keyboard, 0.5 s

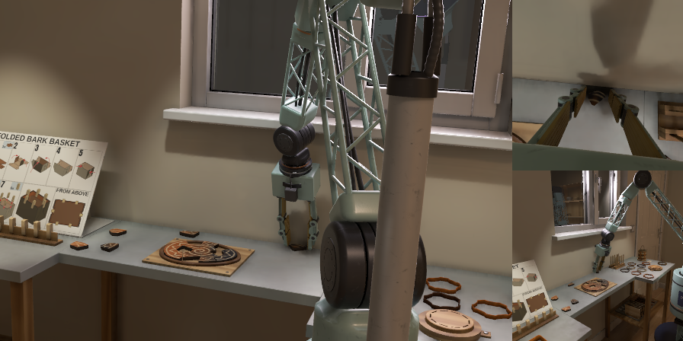R 151 552 1695, 12 94 32, 94 0 -34, 59. Base. Camera 586, 1 21 98, 100 -5 0

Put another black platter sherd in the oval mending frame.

> f2 w1 x18
